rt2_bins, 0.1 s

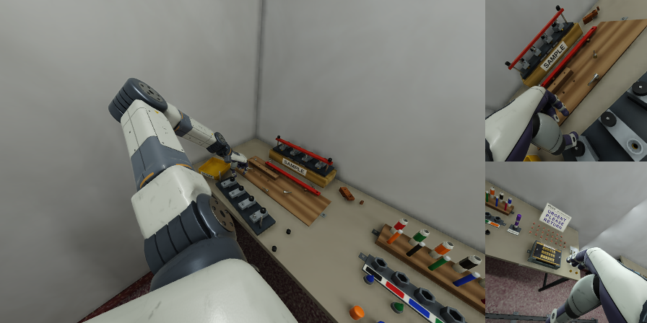R 337 -498 433, 0 0 -100, 100 0 0, 96, tips 15 -12 123, 21 106 124, 4 106 125, -13 107 122, -28 104 102. L 318 659 76, 0 0 -100, -100 -2 0, 19, tips 15 -23 124, 15 -70 125, 7 -44 74, -10 -40 66, -22 -39 59. Base. Head 67 36. Camera 85 81 608, 32 74 -59, 92 -40 0

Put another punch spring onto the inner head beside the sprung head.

0 128 128 128 128 128 128 0 128 128 128 128 128 128 128 128 128 128 128 128 128 128 128 132 141 128 127 128 140 207 128 127 128 128 128 128 128 128 128 128 128 128 128 128 128 128 128 128 128 128
